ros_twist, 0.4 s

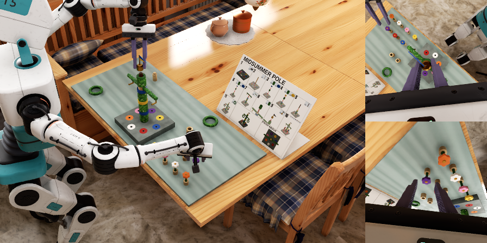R 589 -404 103, 25 44 -87, -87 49 0, 48. L 489 -47 347, -15 -32 -94, -91 40 1, 27. Base. Camera 96 -1437 1351, 29 68 -68, 92 -39 0

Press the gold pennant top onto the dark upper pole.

right_twist: {linear: {x: 0.000, y: 0.000, z: 0.000}, angular: {x: 0.00, y: 0.00, z: 0.00}}
right_gripper: {position: 0.048}
left_twist: {linear: {x: 0.001, y: -0.003, z: -0.018}, angular: {x: 0.00, y: 0.00, z: -0.02}}
left_gripper: {position: 0.001}
cmd_vel: {linear: {x: 0.000, y: 0.000}, angular: {z: 0.000}}
